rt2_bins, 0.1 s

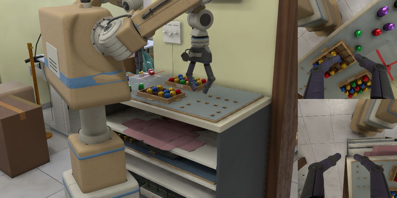R 316 -260 183, 0 0 -100, -26 96 0, 30, tips 0 -24 146, 0 23 146. L 333 285 144, -1 0 -100, 22 98 0, 35, tips 0 26 147, 0 -25 146. Base. Camera -338 -1240 550, 40 86 -32, 90 -44 -4

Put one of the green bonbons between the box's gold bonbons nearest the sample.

0 128 128 128 128 128 128 194 128 128 128 128 128 128 134 137 115 128 128 131 185 128 128 128 128 128 128 128 128 128
